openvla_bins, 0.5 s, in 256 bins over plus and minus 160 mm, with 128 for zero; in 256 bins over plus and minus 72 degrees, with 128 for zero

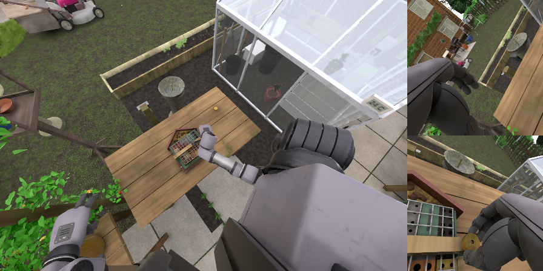R -6 1 898, -1 37 93, -14 -92 37, 22, tips 14 28 124, 22 66 125, 5 64 125, -12 42 56, -28 40 51. L -377 259 470, -29 17 94, 18 98 -12, 72, tips 15 -4 124, 24 -90 126, 5 -90 125, -11 -40 66, -27 -38 59. Base. Head -60 69. Camera 954, 0 -36 -93

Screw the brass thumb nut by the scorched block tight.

128 128 128 127 165 223 20 128 128 128 128 128 128 128 128 128 128 128 128 128 128 128 128 128 128 128 128 128 190 128 128 128 128 128 128 128 128 128 128 128 128 128 128 128 128 128 128 128 128
